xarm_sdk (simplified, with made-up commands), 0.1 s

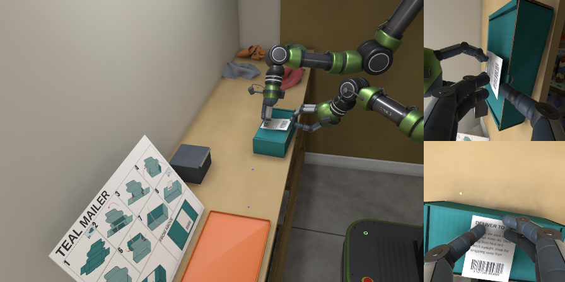R 600 -1 946, 18 -3 -98, 17 -98 6, 24, tips 0 -21 145, 12 20 147, -12 20 146. L 489 8 955, 92 -9 -38, -38 4 -93, 13, tips 0 16 145, 12 -15 147, -12 -14 147. Base. Camera 388 1133 1674, 30 -76 -58, -95 -30 -10
right.set_servo_cartesian([600.4, -1.2, 946.0, 176.5, -9.7, 10.6])
right.set_gripper_position(162)
right.move_thumb(0.0, -21.2, 145.4)
right.move_index(11.5, 19.7, 146.6)
right.move_middle(-11.5, 20.2, 146.5)
left.set_servo_cartesian([488.7, 8.2, 955.3, -112.2, 0.0, -95.8])
left.set_gripper_position(89)
left.move_thumb(0.0, 15.7, 145.2)
left.move_index(11.5, -14.9, 146.8)
left.move_middle(-11.5, -14.4, 146.7)
base.move(0.0, 0.0, 0.0)

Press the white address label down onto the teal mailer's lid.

right.set_servo_cartesian([599.3, -1.4, 944.3, 176.0, -9.5, 10.6])
right.set_gripper_position(217)
right.move_thumb(0.0, -29.4, 148.3)
right.move_index(11.5, 19.1, 146.5)
right.move_middle(-11.5, 20.1, 146.2)
left.set_servo_cartesian([454.5, 32.4, 963.6, -112.2, -0.1, -95.7])
left.set_gripper_position(93)
left.move_thumb(0.0, 15.3, 144.6)
left.move_index(11.5, -15.0, 146.7)
left.move_middle(-11.5, -14.8, 146.8)
base.move(0.0, 0.1, 0.0)
